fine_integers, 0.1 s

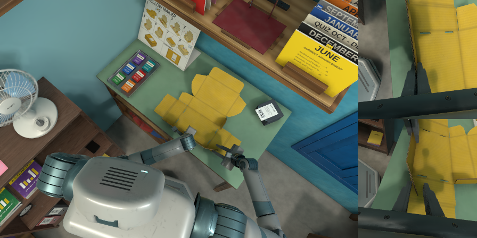R 444 -226 51, 33 57 -75, 93 -32 16, 30. L 486 -30 22, 41 13 -90, 89 -29 35, 3. Base. Camera 90 -107 1369, 33 10 -94, 30 -96 0
44371,-22576,5136,-21567,-16450,-9351,2984,48585,-2999,2193,23371,17753,6227,259,0,0,0

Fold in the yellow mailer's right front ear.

48495,-21136,6041,-21471,-15635,-8102,2952,48522,-2933,1827,23475,17781,6091,0,-4,-2,-2
